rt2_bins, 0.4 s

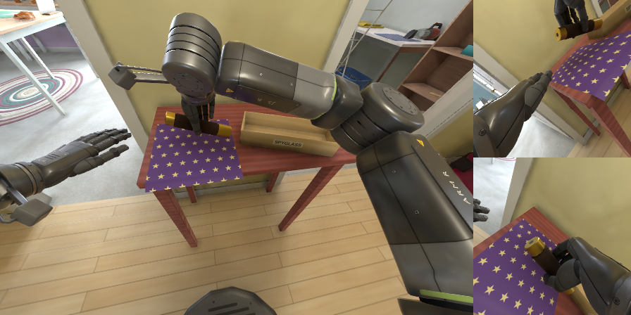R 581 20 102, 2 -1 -100, 100 7 2, 29, tips 14 25 124, 20 69 125, 4 71 125, -12 70 121, -28 69 109. L 523 244 23, 34 -17 -92, -83 40 -39, 29, tips 55 -104 74, 26 -143 97, 5 -153 102, -17 -145 97, -40 -123 85. Base. Head -10 32. Camera 228 -14 368, 65 -15 -75, -17 -98 5

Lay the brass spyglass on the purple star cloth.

0 120 141 94 129 130 129 217 128 128 128 128 128 128 128 128 128 128 128 128 128 128 128 129 128 128 128 128 128 178 128 128 128 128 128 128 128 128 128 128 128 128 128 128 128 128 128 128 128 128
